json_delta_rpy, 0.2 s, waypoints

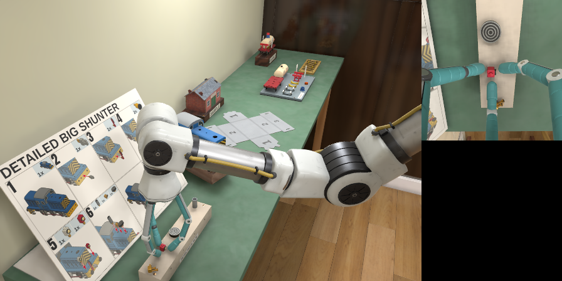R 601 27 50, -1 7 -100, -89 46 4, 22, tips 0 -17 199, 15 9 200, -15 9 199. Base. Camera 241 507 676, 39 -77 -51, -89 -45 1

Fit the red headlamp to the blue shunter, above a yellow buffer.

{"arm": {"position": {"x": 0.6, "y": 0.0, "z": 0.3}, "grip": 0.06, "thumb": {"thumb_x": 0.0, "thumb_y": 5.0, "thumb_z": 1.0}, "index": {"index_x": -6.0, "index_y": -3.0, "index_z": 0.0}, "middle": {"middle_x": 5.0, "middle_y": -3.0, "middle_z": 1.0}}, "base": {"forward": 0.1, "left": -0.1, "turn_left": 0.0}}
